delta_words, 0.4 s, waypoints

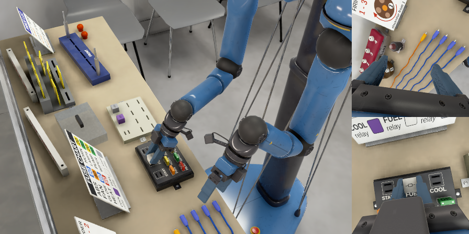R -70 1149 896, -46 86 -23, -44 0 90, 27. L 118 961 628, -41 87 -28, 58 49 65, 94. Base. Camera 1216, 1 72 69, 100 -1 0

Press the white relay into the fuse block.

R down 22 close 8 L right 0 B500500500
